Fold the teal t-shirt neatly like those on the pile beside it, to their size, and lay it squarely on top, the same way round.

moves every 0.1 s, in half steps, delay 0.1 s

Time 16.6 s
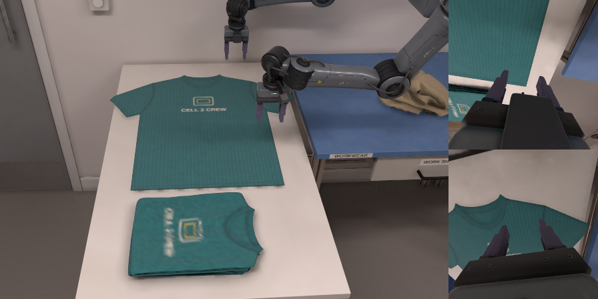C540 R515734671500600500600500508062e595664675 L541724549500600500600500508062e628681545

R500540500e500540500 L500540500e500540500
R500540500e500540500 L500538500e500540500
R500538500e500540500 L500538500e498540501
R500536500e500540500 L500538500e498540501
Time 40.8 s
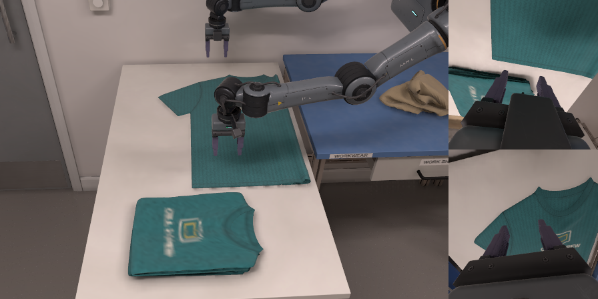C540 R496731669499600500600501508062e582666670 L507731516499600500600501507063e594670522

hold
R500506500 L500506500e498504501
R500518500e500518500 L500518500e498518501
R501534502e500534500 L500534500e498532501
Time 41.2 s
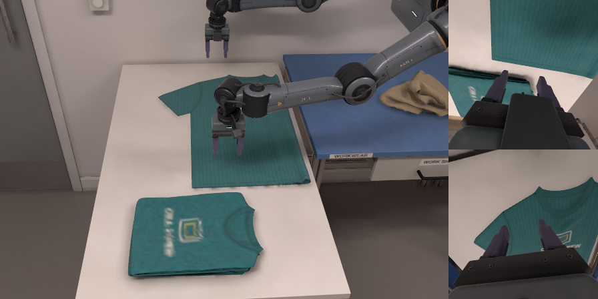C540 R495732669499600500600501508062e582666670 L507732516499600500600501507063e594670522

R501546502e500540500 L500546500e500540500
R500552500e498538501 L500550500e499538498
R500546500e498538501 L500546500e499538498
R500538500e500540500 L499538498e500540500
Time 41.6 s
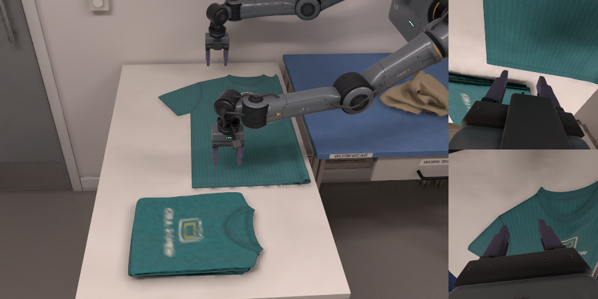C540 R496742669500600500600500508062e582674670 L507742516500600500600500507063e594678522

R498538501e500540500 L500538500e500540503
R500540500e499538498 L501540502e500540503
R500536500e500538500 L500536500e498538501
R500534500e500540500 L500536500e498538501
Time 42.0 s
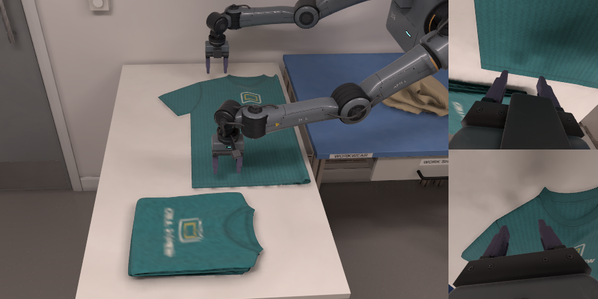C540 R496751669500600500600500508062e582683670 L507751516500600500600500507063e594686522

R499530498e500540497 L500530500e500540503
R500518500e500532497 L500518500e500532503
Le498512501
hold
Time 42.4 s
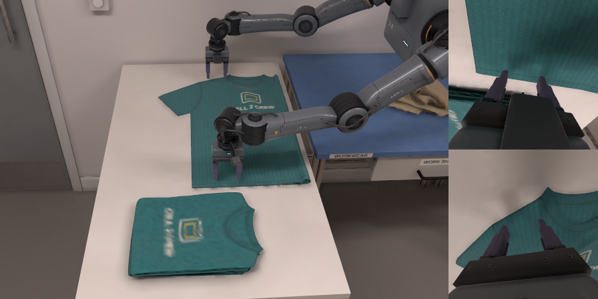C540 R496756669500600500600501508062e582691670 L507756516499600500600501507063e594695522

hold
hold
R500502500500500500497 L502502499500500500495
R499506498 L499506498
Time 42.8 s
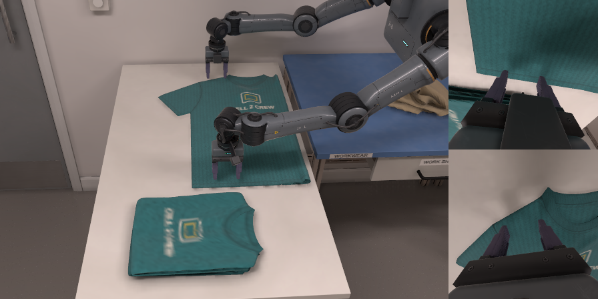C540 R496756669499600500600501508062e582691670 L507756516499600500600501507063e594694522

R496510498 L497510500
R495516497 L496512501502500499500
R495518497502502499500 L494514500
R495516497 L496514498
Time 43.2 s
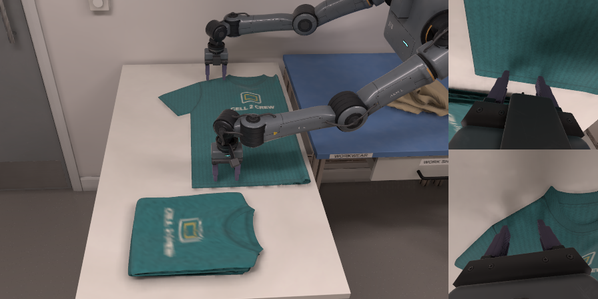C540 R495758669500600500600500508059e581690670 L506758516500600500600500507058e594693522

R495510497 L497514500
R500506500
hold
hold
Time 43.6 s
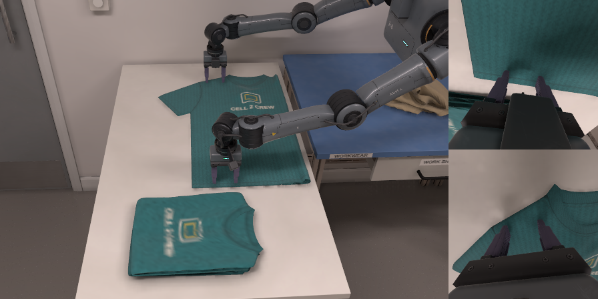C540 R494760668500600501600500507059e580688669 L505760516500600500600500507058e592691521

L500500500499498498500
hold
L500500500500500500500
hold
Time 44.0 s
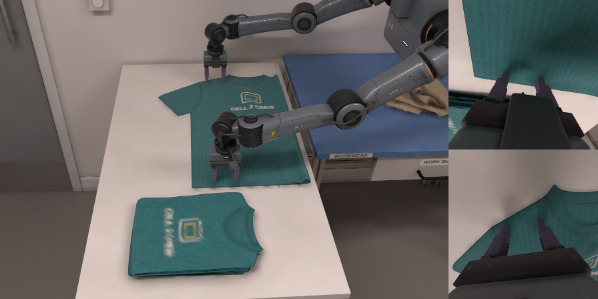C540 R494760668500600501600500507059e580688669 L505760516501600500600499508058e592691521

R500502500
R500504500 L500504500
R500506500 L500506500
R500508500 L500508500
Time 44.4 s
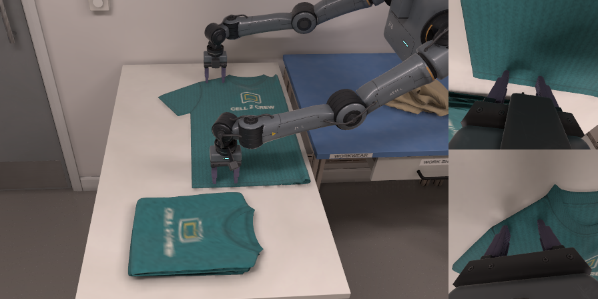C540 R494761668500600500600500507059e580688669 L506761516501600500600499508058e592691521

R500508500 L500508500
R500508500 L499508498
R500508500 L500508500
R500508500 L500508500
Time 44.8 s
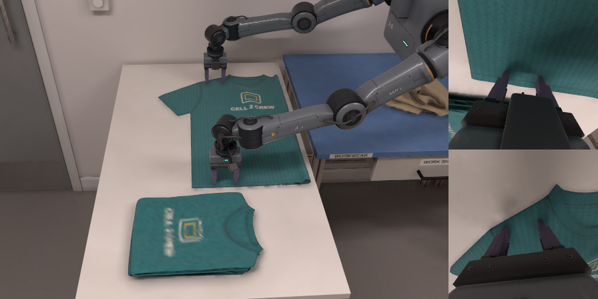C540 R494762668500600501600500507059e580687669 L505762516500600500600500508058e592691521

R500508500 L501510502
R503508500499500498497
R504508499499500498496 L506508500
R504508499500500500490 L506508500
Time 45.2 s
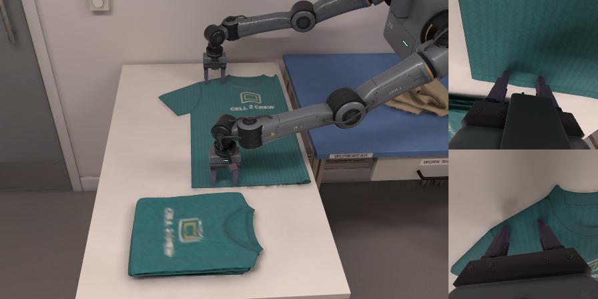C540 R494762668500600500600500507059e579686669 L505762516500600500600500508058e592690521

hold
hold
R504506499 L506508500500500500493
R506506500
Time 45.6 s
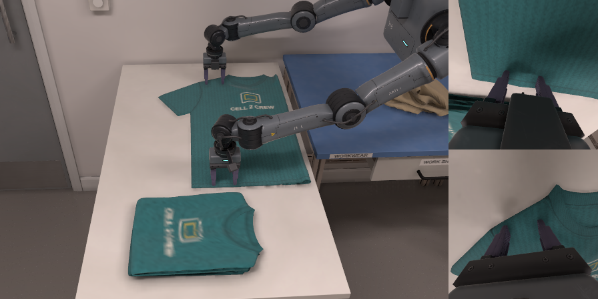C540 R494762668500600500600500507059e579686669 L505762516500600500600500508058e592690521

R508508501500500500490 L508508501502500499490
R511508501 L511508501502500499493
R511508501500500500496 L513508502499500498490
R511508501 L513508502
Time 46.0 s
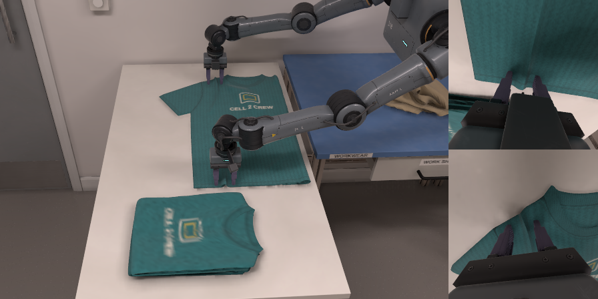C540 R494762668500600500600500507040e580688669 L506762516500600500600500508039e593692521

R511508501500500497493 L511510501502500499495
R513510499 L513510499
R511510501500500500494 L514510501500500500493
R514508501 L514510501
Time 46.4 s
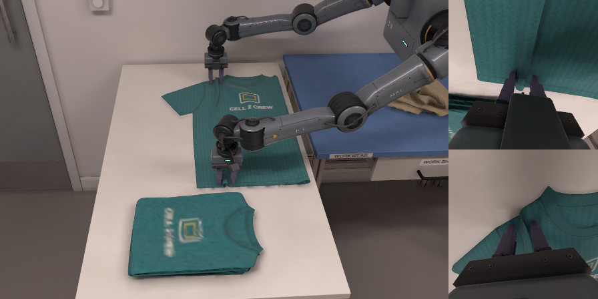C540 R495762669500600500600500507028e581689670 L506762516500600500600500508028e594693521

R514510501502500499494 L514510501500500497495
R513510499 L514510501
R513510499499500498494 L513510502502500499493
R514510501 L514510501
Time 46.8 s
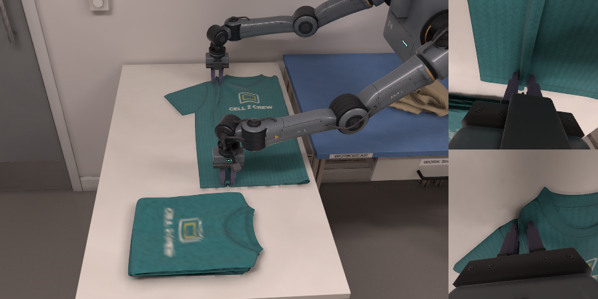C540 R496762669500600500600500507016e582692670 L508762516500600500600500508016e595695521

R514510501500500500494 L514510501499500498494
R514510501502500499500 L514510501
R514512501500500497495 L514510501500500497495
R514512501500500497495 L514510501502500499495
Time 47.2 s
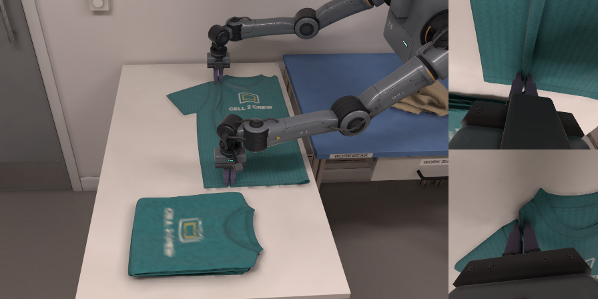C540 R497762669500600500600500507006e584694670 L509762516500600500600500508005e596697521

R514512501 L513512502
hold
hold
R511512501499500498490 L511510501500500497490
